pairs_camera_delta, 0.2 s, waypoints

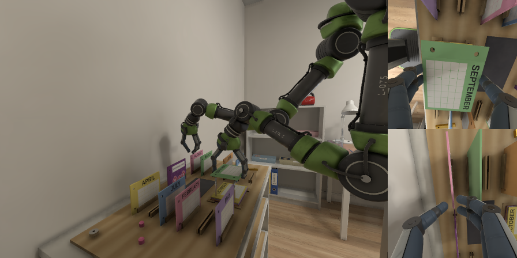R -13 111 939, 10 97 24, 88 3 -47, 15, tips 0 -17 145, 12 16 146, -12 15 146. L 134 164 687, 2 99 12, -87 -4 48, 99, tips 0 58 146, 12 -58 147, -12 -59 147. Base. Camera 357, -3 -99 -11

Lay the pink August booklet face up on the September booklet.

R: position x=+0 y=+0 z=+0 grip=-1 thumb thumb_x=+0 thumb_y=+0 thumb_z=+0 index index_x=+0 index_y=+0 index_z=+0 middle middle_x=+0 middle_y=+0 middle_z=+0 | L: position x=+1 y=+4 z=-1 rotation rx=-0.3 ry=-0.3 rz=-0.4 grip=-14 thumb thumb_x=+0 thumb_y=-17 thumb_z=+1 index index_x=+0 index_y=+15 index_z=+1 middle middle_x=+0 middle_y=+14 middle_z=+1 | base forward=+0 left=+0 turn_left=+0.0
